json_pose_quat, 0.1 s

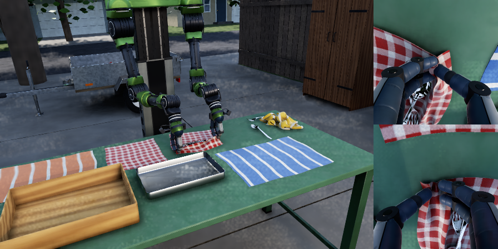R 598 -106 19, -5 0 -100, -100 -1 5, 9, tips 0 -14 145, 12 12 146, -12 13 146. L 599 119 41, 5 0 -100, 100 1 5, 0, tips 0 5 143, 12 -6 145, -12 -7 145. Base. Camera 1787 -504 673, -86 33 -39, 38 93 -5
{"right": {"position": [0.598, -0.106, 0.019], "rotation": [0.020, 0.709, -0.705, -0.019], "gripper": 0.009, "thumb": [0.000, -0.014, 0.145], "index": [0.012, 0.012, 0.146], "middle": [-0.012, 0.013, 0.146]}, "left": {"position": [0.599, 0.119, 0.041], "rotation": [0.017, 0.705, 0.709, 0.018], "gripper": 0.000, "thumb": [0.000, 0.005, 0.143], "index": [0.012, -0.006, 0.145], "middle": [-0.012, -0.007, 0.145]}, "base": [0.000, 0.000, 0.000]}

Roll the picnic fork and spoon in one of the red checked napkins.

{"right": {"position": [0.598, -0.105, 0.027], "gripper": 0.019, "thumb": [0.000, -0.018, 0.145], "index": [0.012, 0.017, 0.147], "middle": [-0.012, 0.017, 0.147]}, "left": {"thumb": [0.000, -0.003, 0.138], "index": [0.012, 0.001, 0.142], "middle": [-0.012, 0.000, 0.141]}}
